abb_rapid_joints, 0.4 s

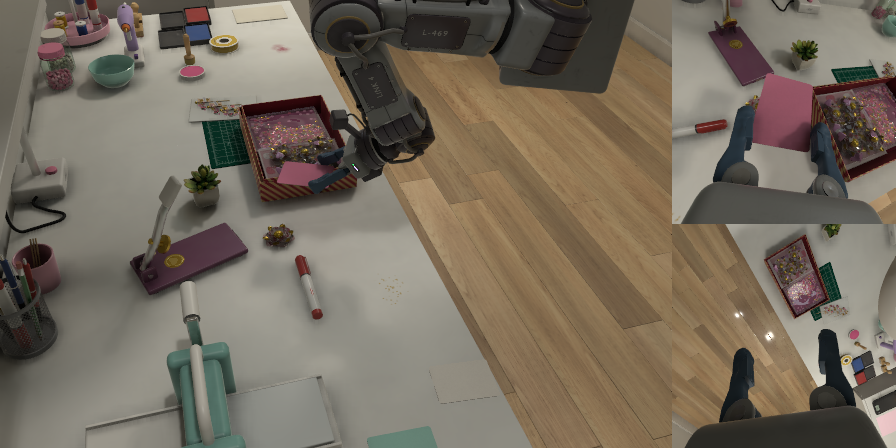R joints 164 26 56 100 69 -62 59, 333 -142 489, 11 19 -98, 96 22 15, 72. L joints 104 18 11 135 -22 83 138, 347 187 130, 82 2 -57, 2 -100 0, 63. Torso joints 573. Base. Camera 152 1044 775, 15 -74 -66, -98 -19 0
T_ROB_R: MoveAbsJ [164.3,26.3,55.7,99.5,69.3,-62.0,58.6], vmax, fine, tool0;
T_ROB_R: g_MoveTo 72.0;
T_ROB_L: MoveAbsJ [104.4,18.2,10.9,135.2,-22.3,83.5,137.8], vmax, fine, tool0;
T_ROB_L: g_MoveTo 62.5;
Set_torso [573.0];
Set_base [0.0,0.0,0.0];

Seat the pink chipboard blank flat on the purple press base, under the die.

T_ROB_L: MoveAbsJ [83.1,40.7,39.6,125.9,-26.3,86.1,108.5], vmax, fine, tool0;
T_ROB_L: g_MoveTo 56.7;
